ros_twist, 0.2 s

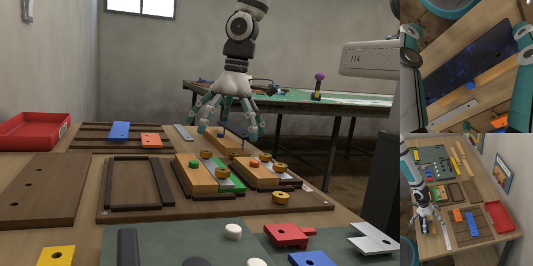R 419 -170 33, 7 1 -100, 100 2 7, 158, tips 0 -103 139, 100 -32 137, 60 83 139, -60 83 139, -100 -32 137. Base. Camera 672 543 195, -24 -94 -23, -97 23 8

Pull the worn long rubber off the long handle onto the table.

twist: {linear: {x: -0.053, y: 0.005, z: -0.002}, angular: {x: 0.00, y: 0.00, z: 0.00}}
gripper: {position: 0.158}
thumb: {thumb_x: 0.000, thumb_y: 0.000, thumb_z: 0.000}
index: {index_x: 0.000, index_y: 0.000, index_z: 0.000}
middle: {middle_x: 0.000, middle_y: 0.000, middle_z: 0.000}
ring: {ring_x: 0.000, ring_y: 0.000, ring_z: 0.000}
little: {little_x: 0.005, little_y: 0.001, little_z: 0.002}
cmd_vel: {linear: {x: 0.000, y: 0.000}, angular: {z: 0.00}}
